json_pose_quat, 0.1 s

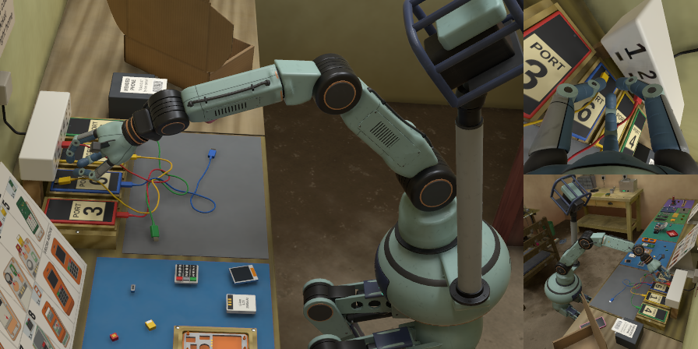R 780 74 112, 76 -10 -64, 20 -90 38, 18, tips 0 -17 147, 15 8 147, -15 9 147. Base. Camera 556 1529 1227, -9 -79 -61, -99 5 9
{"arm": {"position": [0.780, 0.074, 0.112], "rotation": [0.134, 0.889, 0.174, 0.401], "gripper": 0.018, "thumb": [0.000, -0.017, 0.147], "index": [0.015, 0.008, 0.147], "middle": [-0.015, 0.009, 0.147]}, "base": [0.000, 0.000, 0.000]}

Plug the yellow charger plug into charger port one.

{"arm": {"position": [0.784, 0.070, 0.098], "rotation": [0.129, 0.887, 0.186, 0.403], "index": [0.015, 0.008, 0.146], "middle": [-0.015, 0.009, 0.146]}}
